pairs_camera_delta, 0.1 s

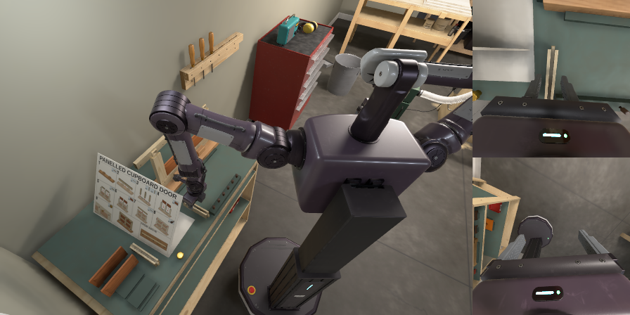R 597 -159 1117, -5 65 76, 100 3 4, 110. L -190 204 1096, -17 58 80, 50 -65 58, 39. Base. Camera 1050, 5 -64 -76

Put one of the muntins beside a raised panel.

R: position x=+0 y=+0 z=+0 | L: position x=-1 y=+14 z=+15 | base forward=+0 left=+0 turn_left=+0.0
